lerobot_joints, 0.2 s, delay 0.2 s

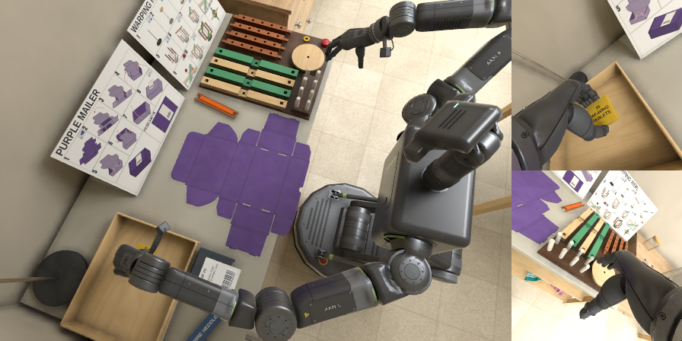R joints 51 138 -44 135 113 -36 11, 307 -422 164, 0 0 -100, 100 0 0, 96, tips 15 -12 123, 21 106 124, 4 106 125, -13 107 122, -28 104 102. L joints 94 37 -61 46 64 -69 6, 726 388 122, 0 1 -100, -100 -2 0, 52, tips 15 -12 124, 21 -79 125, 4 -79 126, -13 -79 122, -28 -74 109. Torso joints 186. Base. Camera 400 316 999, 9 -30 -95, -95 -30 0
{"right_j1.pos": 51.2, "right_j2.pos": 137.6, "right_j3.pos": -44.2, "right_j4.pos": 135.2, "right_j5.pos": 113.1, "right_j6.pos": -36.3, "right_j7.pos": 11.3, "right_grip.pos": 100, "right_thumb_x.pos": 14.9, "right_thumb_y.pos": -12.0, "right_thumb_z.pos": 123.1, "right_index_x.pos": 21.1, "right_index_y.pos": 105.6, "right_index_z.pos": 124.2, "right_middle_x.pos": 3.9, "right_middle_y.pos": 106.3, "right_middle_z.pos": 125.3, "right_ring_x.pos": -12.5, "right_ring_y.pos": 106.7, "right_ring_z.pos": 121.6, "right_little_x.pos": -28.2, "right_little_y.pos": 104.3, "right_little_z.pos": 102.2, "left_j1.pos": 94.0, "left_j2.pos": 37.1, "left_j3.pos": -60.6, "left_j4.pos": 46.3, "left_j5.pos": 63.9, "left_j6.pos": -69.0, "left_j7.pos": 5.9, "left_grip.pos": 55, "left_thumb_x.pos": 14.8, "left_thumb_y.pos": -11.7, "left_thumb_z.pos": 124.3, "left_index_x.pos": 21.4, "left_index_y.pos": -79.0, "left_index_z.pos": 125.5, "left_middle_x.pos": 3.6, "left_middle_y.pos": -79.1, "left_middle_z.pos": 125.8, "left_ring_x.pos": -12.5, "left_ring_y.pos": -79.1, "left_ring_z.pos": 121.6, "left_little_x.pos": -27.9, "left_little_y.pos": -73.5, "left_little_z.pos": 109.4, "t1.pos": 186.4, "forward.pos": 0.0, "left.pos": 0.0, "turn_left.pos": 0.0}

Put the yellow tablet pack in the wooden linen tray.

{"right_j1.pos": 51.2, "right_j2.pos": 137.6, "right_j3.pos": -44.2, "right_j4.pos": 135.2, "right_j5.pos": 113.1, "right_j6.pos": -36.3, "right_j7.pos": 11.3, "right_grip.pos": 100, "right_thumb_x.pos": 14.9, "right_thumb_y.pos": -12.0, "right_thumb_z.pos": 123.1, "right_index_x.pos": 21.1, "right_index_y.pos": 105.6, "right_index_z.pos": 124.3, "right_middle_x.pos": 3.9, "right_middle_y.pos": 106.3, "right_middle_z.pos": 125.3, "right_ring_x.pos": -12.6, "right_ring_y.pos": 106.7, "right_ring_z.pos": 121.6, "right_little_x.pos": -28.2, "right_little_y.pos": 104.3, "right_little_z.pos": 102.2, "left_j1.pos": 90.3, "left_j2.pos": 42.3, "left_j3.pos": -60.1, "left_j4.pos": 56.1, "left_j5.pos": 63.5, "left_j6.pos": -69.6, "left_j7.pos": 10.4, "left_grip.pos": 39, "left_thumb_x.pos": 16.1, "left_thumb_y.pos": -39.5, "left_thumb_z.pos": 119.2, "left_index_x.pos": 21.3, "left_index_y.pos": -63.7, "left_index_z.pos": 123.3, "left_middle_x.pos": 3.4, "left_middle_y.pos": -71.0, "left_middle_z.pos": 124.3, "left_ring_x.pos": -12.2, "left_ring_y.pos": -76.1, "left_ring_z.pos": 121.2, "left_little_x.pos": -27.9, "left_little_y.pos": -73.4, "left_little_z.pos": 109.4, "t1.pos": 186.4, "forward.pos": 0.0, "left.pos": 0.0, "turn_left.pos": 0.0}
